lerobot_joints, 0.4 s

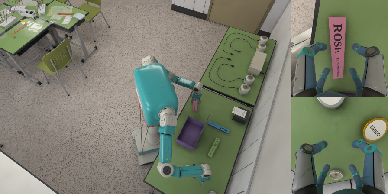R joints -31 57 17 100 57 -76 11, 191 -631 833, 4 -8 -100, 94 -34 6, 76, tips 0 -45 123, 45 0 123, 0 45 123, -45 0 123. L joints 34 4 -39 80 -156 96 67, 435 51 826, 8 -5 -100, 94 32 6, 78, tips 0 46 123, 46 0 123, 0 -46 123, -46 0 123. Torso joints 538. Base. Camera -251 -827 2501, 11 53 -84, 96 -26 -4
{"right_j1.pos": -31.3, "right_j2.pos": 56.6, "right_j3.pos": 16.6, "right_j4.pos": 100.0, "right_j5.pos": 56.6, "right_j6.pos": -76.3, "right_j7.pos": 10.8, "right_grip.pos": 60, "right_thumb_x.pos": 0.0, "right_thumb_y.pos": -44.6, "right_thumb_z.pos": 123.1, "right_index_x.pos": 44.6, "right_index_y.pos": 0.0, "right_index_z.pos": 123.0, "right_middle_x.pos": 0.0, "right_middle_y.pos": 44.6, "right_middle_z.pos": 123.0, "right_ring_x.pos": -44.6, "right_ring_y.pos": 0.0, "right_ring_z.pos": 123.0, "left_j1.pos": 34.1, "left_j2.pos": 4.3, "left_j3.pos": -38.9, "left_j4.pos": 80.5, "left_j5.pos": -156.2, "left_j6.pos": 96.5, "left_j7.pos": 67.1, "left_grip.pos": 62, "left_thumb_x.pos": 0.0, "left_thumb_y.pos": 45.8, "left_thumb_z.pos": 123.2, "left_index_x.pos": 45.6, "left_index_y.pos": 0.0, "left_index_z.pos": 123.0, "left_middle_x.pos": 0.0, "left_middle_y.pos": -45.5, "left_middle_z.pos": 123.0, "left_ring_x.pos": -45.9, "left_ring_y.pos": 0.0, "left_ring_z.pos": 122.7, "t1.pos": 537.9, "forward.pos": 0.0, "left.pos": 0.0, "turn_left.pos": 0.0}

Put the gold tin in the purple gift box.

{"right_j1.pos": -30.3, "right_j2.pos": 56.6, "right_j3.pos": 15.1, "right_j4.pos": 101.6, "right_j5.pos": 55.7, "right_j6.pos": -76.9, "right_j7.pos": 11.5, "right_grip.pos": 60, "right_thumb_x.pos": 0.0, "right_thumb_y.pos": -44.4, "right_thumb_z.pos": 123.1, "right_index_x.pos": 44.8, "right_index_y.pos": 0.0, "right_index_z.pos": 122.8, "right_middle_x.pos": 0.0, "right_middle_y.pos": 44.8, "right_middle_z.pos": 122.8, "right_ring_x.pos": -44.8, "right_ring_y.pos": 0.0, "right_ring_z.pos": 122.8, "left_j1.pos": 34.4, "left_j2.pos": 4.5, "left_j3.pos": -39.6, "left_j4.pos": 80.4, "left_j5.pos": -155.7, "left_j6.pos": 96.3, "left_j7.pos": 67.7, "left_grip.pos": 62, "left_thumb_x.pos": 0.0, "left_thumb_y.pos": 46.4, "left_thumb_z.pos": 123.3, "left_index_x.pos": 45.4, "left_index_y.pos": 0.0, "left_index_z.pos": 123.0, "left_middle_x.pos": 0.0, "left_middle_y.pos": -45.4, "left_middle_z.pos": 123.1, "left_ring_x.pos": -46.2, "left_ring_y.pos": 0.0, "left_ring_z.pos": 122.7, "t1.pos": 537.7, "forward.pos": 0.0, "left.pos": 0.0, "turn_left.pos": 0.0}
